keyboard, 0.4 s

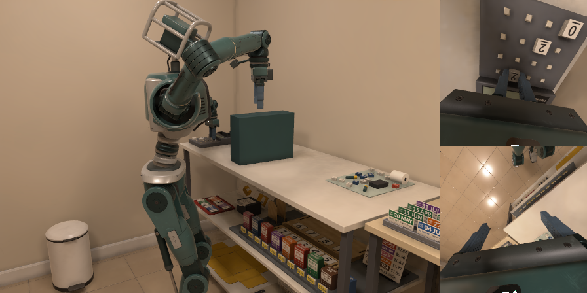R 130 166 1271, 0 100 0, 1 0 100, 110. L -58 516 2299, 0 100 0, -49 0 87, 21. Base. Camera 562, 0 24 97, 100 2 0

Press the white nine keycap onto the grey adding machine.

L> r10 w1 z15
